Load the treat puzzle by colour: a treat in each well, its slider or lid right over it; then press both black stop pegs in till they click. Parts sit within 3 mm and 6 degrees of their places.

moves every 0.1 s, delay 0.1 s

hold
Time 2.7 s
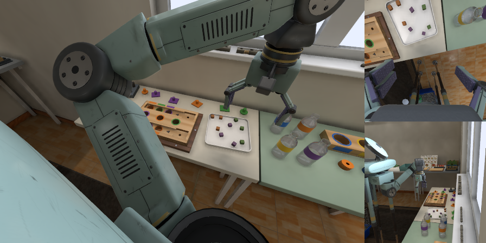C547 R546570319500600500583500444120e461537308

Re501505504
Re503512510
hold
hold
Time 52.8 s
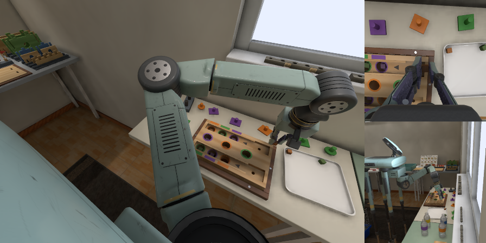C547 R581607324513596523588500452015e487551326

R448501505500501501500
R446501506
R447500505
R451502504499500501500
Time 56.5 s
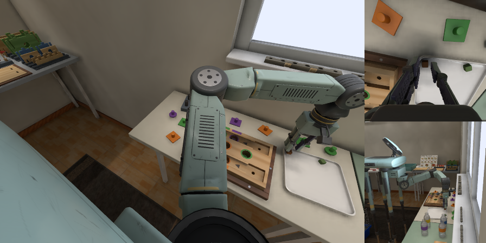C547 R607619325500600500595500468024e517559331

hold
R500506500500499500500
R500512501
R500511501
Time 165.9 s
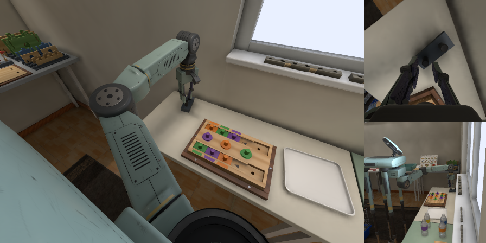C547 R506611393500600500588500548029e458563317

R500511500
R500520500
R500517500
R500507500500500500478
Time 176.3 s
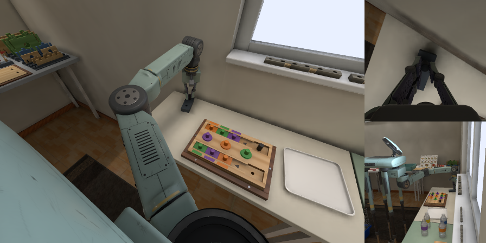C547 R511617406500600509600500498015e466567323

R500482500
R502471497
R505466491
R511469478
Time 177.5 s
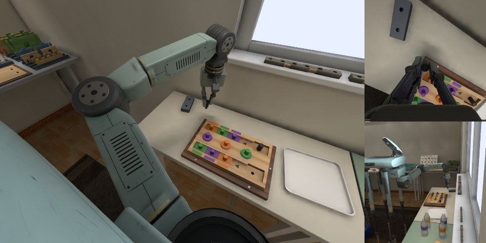C547 R529600368500600510600500498015e455556313

R524501452
R524501452
R524500451
R524500451
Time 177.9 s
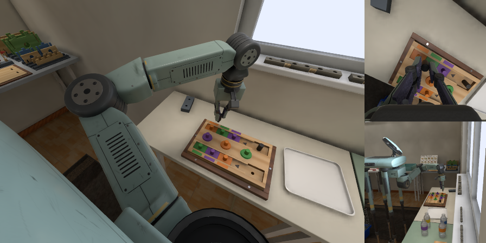C547 R539600347500600510600500498015e454553311

R524500451e510488502
R524501452e513486503
R525501452
R525500451e522498513
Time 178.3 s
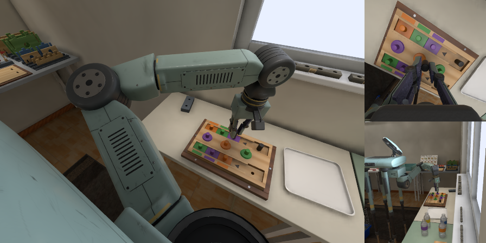C547 R549600326500600510600500498015e458548312

R524501453e525505518
R523507455
R520513459499500500500
R513519473
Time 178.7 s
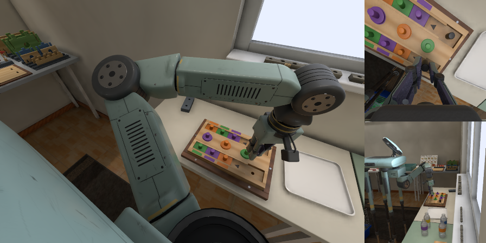C547 R558602306500600510600500498015e468546317

R507522488
R502520496
R500515499
R500507500
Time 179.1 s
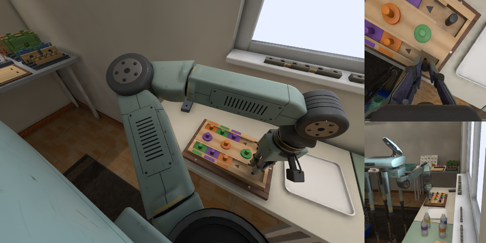C547 R560610300500600509600500498015e474547320

hold
hold
R500502500
R500505500
R501507500
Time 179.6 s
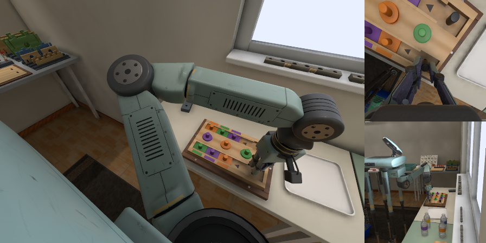C547 R560612300500600509600500498015e474548321

R501507500
R500507500
R500509500
R500510500
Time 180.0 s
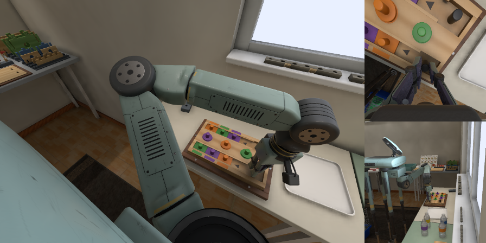C547 R561615300500600509600500498015e474549321

R500510500
hold
hold
R500503500
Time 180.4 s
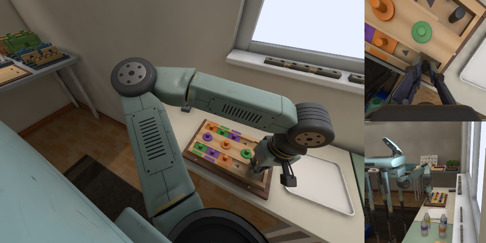C547 R561617301500600509600500498015e475550322

R500499500
R500499500500500500500
hold
hold
R500499500500500500510
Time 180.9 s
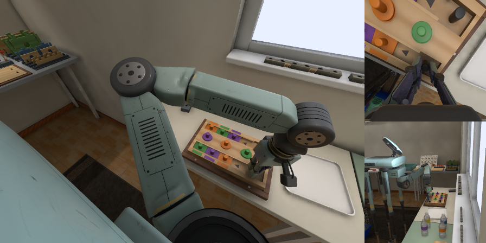C547 R561616300500600509600500498015e474549322

R500499500500500500509
R500499500
hold
hold
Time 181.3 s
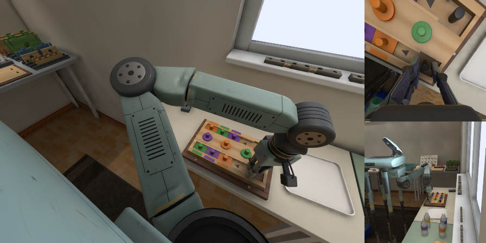C547 R561616300500600509600500498024e474549322

hold
R500486500
R500470500500500500540e498497498
R500461500500500500540e499495497
R500457500500500500540
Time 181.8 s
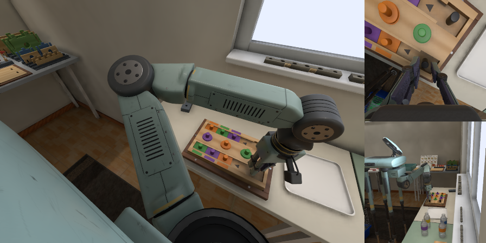C547 R561610300500600509600500498024e474548321

R500456500500500500540
R500460500499500500540
R500468500499500500540
R501478500500500500540
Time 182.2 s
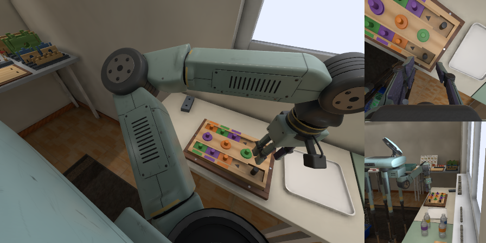C547 R560591301501600509600500498052e474543318

R500489500500500501539
hold
R500500500500500500500
hold
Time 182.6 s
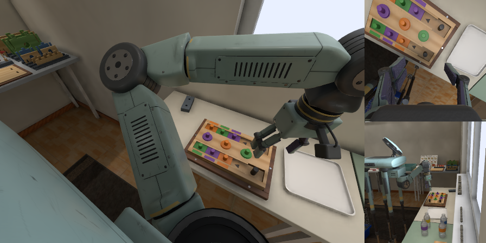C547 R560585300500600509600500498087e474541318

hold
hold
hold
hold
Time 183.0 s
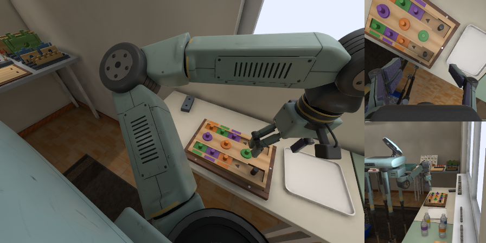C547 R561585300500600509600500498099e474541318

hold
hold
hold
hold
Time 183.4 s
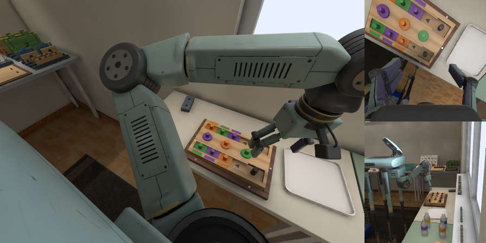C547 R561585300500600509600500498099e474541318

hold
hold
hold
hold
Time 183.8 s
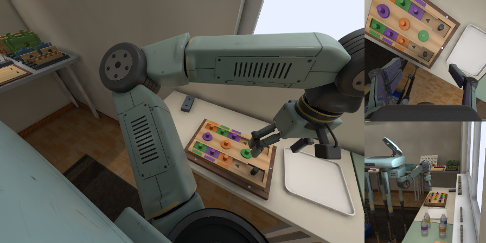C547 R561585300500600509600500498099e474541318

done
